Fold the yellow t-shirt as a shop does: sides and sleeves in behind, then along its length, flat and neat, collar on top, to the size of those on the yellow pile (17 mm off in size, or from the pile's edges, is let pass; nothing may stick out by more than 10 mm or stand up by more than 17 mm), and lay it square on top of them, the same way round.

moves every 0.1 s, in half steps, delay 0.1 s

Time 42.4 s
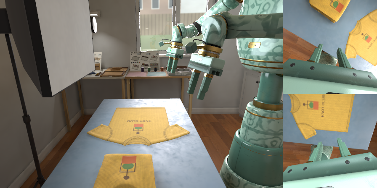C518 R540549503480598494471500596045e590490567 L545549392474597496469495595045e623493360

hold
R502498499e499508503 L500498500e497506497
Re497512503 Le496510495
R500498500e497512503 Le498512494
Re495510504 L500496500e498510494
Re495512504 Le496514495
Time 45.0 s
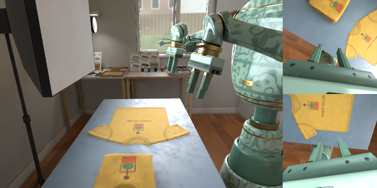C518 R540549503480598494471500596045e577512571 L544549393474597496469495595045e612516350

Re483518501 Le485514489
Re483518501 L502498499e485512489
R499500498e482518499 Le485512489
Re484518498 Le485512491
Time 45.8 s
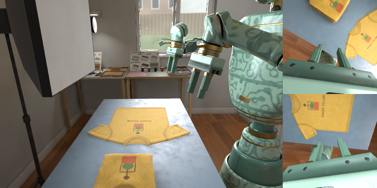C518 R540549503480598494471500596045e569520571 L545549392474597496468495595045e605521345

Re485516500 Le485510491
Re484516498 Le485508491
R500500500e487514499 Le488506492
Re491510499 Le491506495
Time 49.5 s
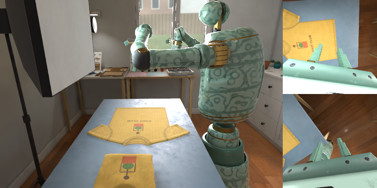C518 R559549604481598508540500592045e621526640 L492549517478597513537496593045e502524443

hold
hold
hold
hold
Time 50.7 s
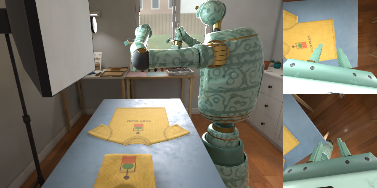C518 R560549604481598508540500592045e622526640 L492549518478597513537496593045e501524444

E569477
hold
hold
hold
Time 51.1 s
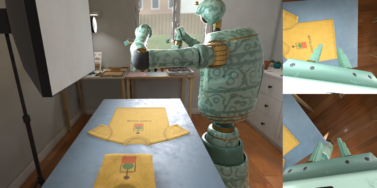C518 R560549604481598508540500592045e622526640 L492549518478597513537496593045e501524444

hold
hold
hold
R491516467500496498500e473500497 L489518504500494498500
R481532437499490496500e445502493 L475536509498488498500
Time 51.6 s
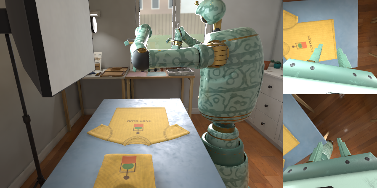C518 R559550602482598508539500592045e620526640 L491550518478597513536496593045e501525444

R476540423499488494500e430510488 L467544511497486496500
R476538423497488495500e427518482 L467542511497486496500
R478540423497488495500e424524477 L472542512498486498500
R478540423497488495500e423526473 L470542512498486498500
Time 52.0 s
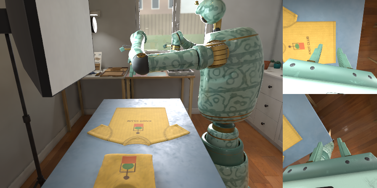C518 R554559586486599506531499595045e604529637 L484560521479597509526497597045e502531448

R478538425497488496500e428528468 L469544510498488498500
R478538425497488496500e429528461 L469542510500486498500
R478538423497488495500e430530457 L472540512500486498500
R478540423497488495500e433534450 L470542512498486498500
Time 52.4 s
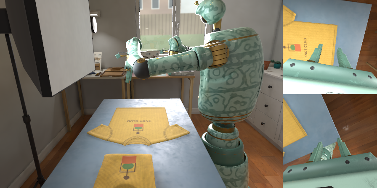C518 R549568570489599503522499597045e588535629 L478569523481598505516498599045e502537453

R478540425497488495500e438536447 L470542512498486498500
R478540425497488495500e444536446 L470542512498486498500
R478538425497488496500e447536441 L470542512498488498500
R478540425497490496500e453540438 L472544512500488498500
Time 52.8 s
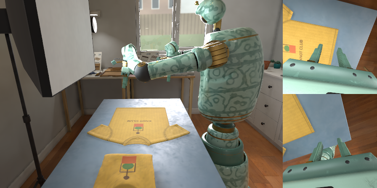C518 R545575556493600501515500599045e578540620 L471577526482598501507500600045e503540458

R479548437499492496500e468550441 L477548509499492494500
R481558447499492496500 L481554506500496492500
R484564452500494498500 L485556507500500490500
R485564454500494498500 L487556507500500490500
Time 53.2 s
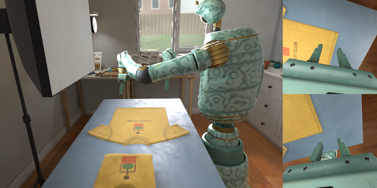C518 R540588541497600501508500600045e570553605 L466590528489599500502501600045e506546465

R483562457500494498500e501562447 L485556507502500489500
R483564455500494498500 L485558505502500489500
R483564455500494498500 L485556505500500490500
R483560458500494498500 L487552505500500490500
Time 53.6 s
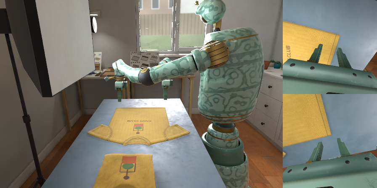C518 R536602531499600501504499600045e570565593 L463603529498600500502500600045e509549472

R491538475 L493532504
hold
hold
hold
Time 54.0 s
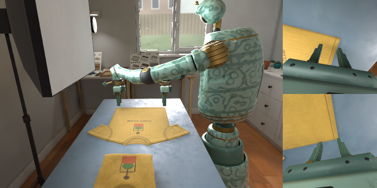C518 R535607528500600500502500600045e570568589 L462607530500600500502500600045e510549476

hold
hold
R500508500e509512494 L496508501
R498518500e513520491 L490516502
R498522502500500498500e513520493 L486520503
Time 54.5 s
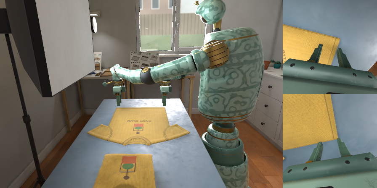C518 R534607528500600500502500600045e571569588 L461607530500600500502500600045e510549476

R500520502 L488520502
R500520500 L488522502
R500518500 L490520502
R500512500 L494510499
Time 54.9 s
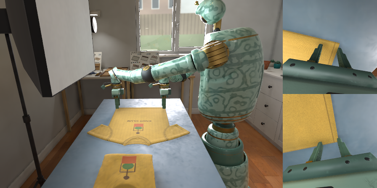C518 R534613528501600500502500600045e574574587 L458613530500600500502500600045e512546484

hold
L500500500
hold
hold
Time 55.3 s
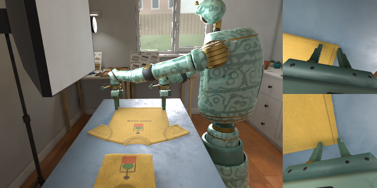C518 R534614528500600500502500600045e574574586 L457614530500600500502500600045e513546485

hold
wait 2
R502498500 L502496498
hold
hold
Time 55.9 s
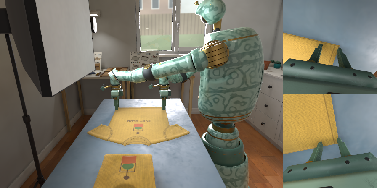C518 R534614528500600500502500600045e574574586 L458614530500600500502500600045e512546484

R500498500
hold
R500500498 L500500500
R502502498 L500502500
R502504500 L500504502
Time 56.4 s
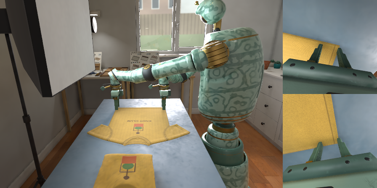C518 R534614528500600500502500600045e574574586 L457614530500600500502500600045e512546485

R500506500 L502506502502502500500
R500506500 L502506500
R502504500 L500506498
R502504500
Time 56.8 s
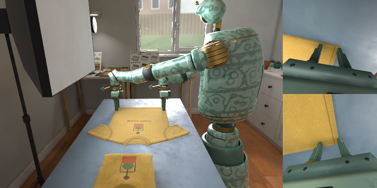C518 R534615528500600500502500600045e575575586 L458615530500600501503499600045e513546485

hold
hold
hold
L502502500
R500502500 L502504500
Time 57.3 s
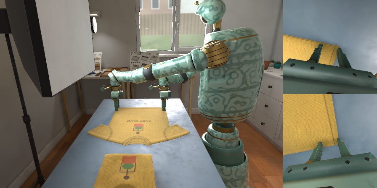C518 R534615528500600500502500600045e575575586 L457615530500600501503499600045e513546486

R500504500 L502504500
R502506500 L500502500
L500502500
hold
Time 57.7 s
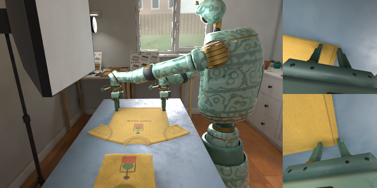C518 R534616528500600500502500600045e575575586 L458616530500600501503499600045e513546487

hold
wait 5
L500502502
L500504502
R502506500498500500500 L500504500
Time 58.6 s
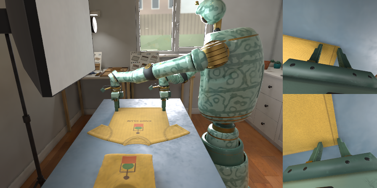C518 R534616528500600500502500600045e575575586 L458617531500600501503499600045e514545488

L500506498
Le506490519
hold
L500506500
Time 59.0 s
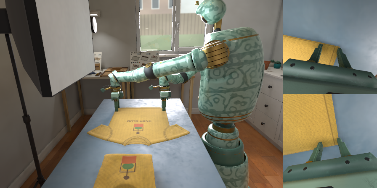C518 R534616528499600500502500600045e576575586 L458617531500600501503499600045e515544490

hold
R500506500500500498493 L500506500500500500492
hold
hold
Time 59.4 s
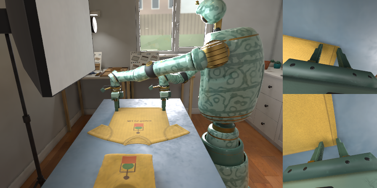C518 R534616528500600500502500600038e576575586 L458617531500600501503499600037e515543491

hold
R502506500500500500494 L500506498500500500495
hold
R502506500500500498493 L500506498500500500493
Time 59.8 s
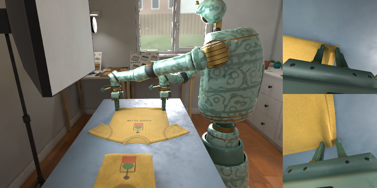C518 R534616528499600500502500600032e576575586 L458617531500600501503499600033e515543491

hold
hold
R500506500500500500494 L502506498500498500494
hold
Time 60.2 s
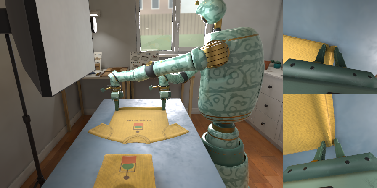C518 R534616528500600500502500600020e576575586 L458617531500600501503499600020e515544490

hold
hold
R502506500498500498493 L500506498498500500493
hold
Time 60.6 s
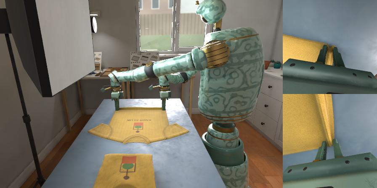C518 R534616528499600500502500600014e576575586 L458617531500600501502499600014e515544490

R502506500500500500500
Le497506495
R502506500500500498493 L502506498500500500493
R502506500500500498493 L499506496500500500493e499504496
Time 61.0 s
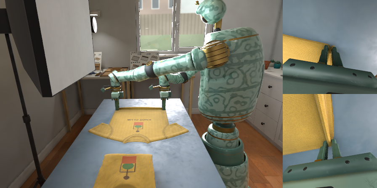C518 R534616528499600500502500600005e576575586 L458617531500600500503500600005e515543491

Le506496509
L502506498
hold
hold
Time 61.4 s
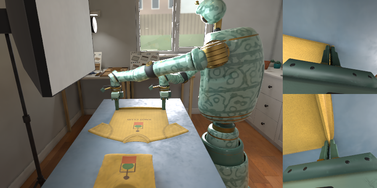C518 R534616528499600500502500600005e576575586 L457617531500600501503500600004e515543490

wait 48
R500494502502500500500 L502496500502500500500
R500482502504500501500 L504482499504500501500
R500474500505500503500 L502472498505500503500
R502470500505500503500e484482501 L504468497505500503500
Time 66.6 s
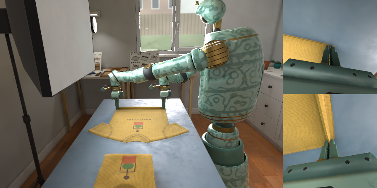C518 R534613528499600502502498600005e573573587 L458614531499600502503498600004e512548481

R500470502504500501500e482480502 L504470499504500501500
R498470502506500501500e480476502 L504472499504500501500
R498470500507502503500e478472504 L502472500505500503500
R500468502507502503500 L504468501507500503500
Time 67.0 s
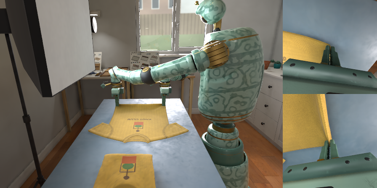C518 R534607529497600506502494600005e569568587 L458608531497600506503495600004e509549475

R503460505509500504500 L505458505511500504500
R504448507515498505500 L506448509515500505500
R506442509517500505500e453406510 L506442509517500505500
R506442511517500503500 L506442507519500504500
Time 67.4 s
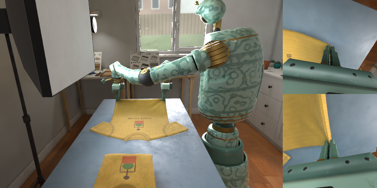C518 R534598530494599514502486599005e561554589 L459599532494599514503486599004e507549467

R506440511517500503500 L508442509519500504500
R506440509517500505500 L508442509520500506500
R506440511517502505500 L506440511520500506500
R506442511517502505500e481402488 L506442509519500504500
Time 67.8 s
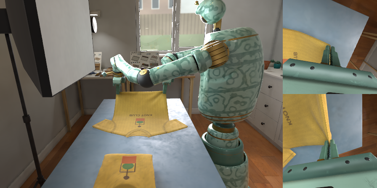C518 R535585532490596527504474596005e555534588 L460586534490595528504472596004e506548459

R506442511517500505500 L506440511519500504500
R504440511517500505500 L506440509520500506500
R506440509517500505500e499402476 L506440509520500506500e499500484
R506440511517500505500 L506442511517502505500
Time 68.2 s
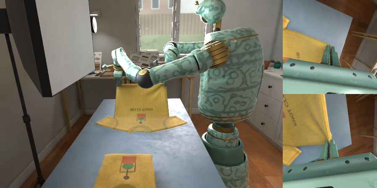C518 R536573535487591539505462592005e553513584 L462574536486590541505459591004e505548455

R505442513515500503500 L507444513517502505500
R504444518515500503500e517416482 L506442517515500503500
R504444518515500505500e521420483 L506444517515500501500
R506444517513500505500e520438490 L506444519515500503500
